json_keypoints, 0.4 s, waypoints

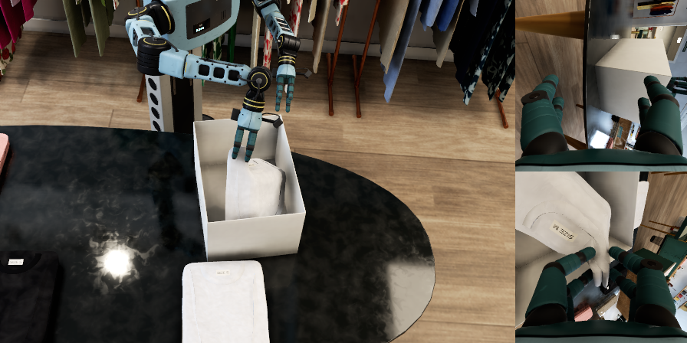R 616 -299 1066, 28 -52 -81, 59 -58 57, 17, tips 18 -15 130, 19 18 131, -19 18 131, -19 -16 130. L 420 86 866, 63 -65 -42, 29 -30 91, 112, tips 18 66 131, 19 -66 131, -19 -66 131, -19 66 131. Camera 1410 -1075 2424, -42 45 -79, 68 73 6
{"right": {"points": [582.4, -236.9, 1163.1, 605.0, -288.1, 1055.3, 626.7, -309.4, 1076.3], "thumb": [18.5, -15.0, 130.0], "index": [18.6, 18.2, 130.7], "middle": [-18.6, 17.6, 130.7], "ring": [-18.6, -15.7, 130.3]}, "left": {"points": [344.7, 163.9, 916.7, 439.5, 65.6, 925.5, 400.8, 105.7, 806.2], "thumb": [18.5, 66.2, 130.7], "index": [18.6, -66.0, 130.8], "middle": [-18.6, -66.2, 131.0], "ring": [-18.6, 66.0, 131.1]}}

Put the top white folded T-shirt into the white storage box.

{"right": {"points": [470.6, -223.8, 1071.1, 492.4, -265.8, 960.2, 508.2, -277.7, 970.1], "thumb": [18.5, 8.0, 119.0], "index": [18.6, -21.8, 103.8], "middle": [-18.6, -22.4, 102.7], "ring": [-18.6, 21.0, 106.6]}, "left": {"points": [344.0, 163.6, 916.9, 438.8, 65.2, 925.8, 400.2, 105.4, 806.4], "index": [18.6, -66.2, 130.8]}}
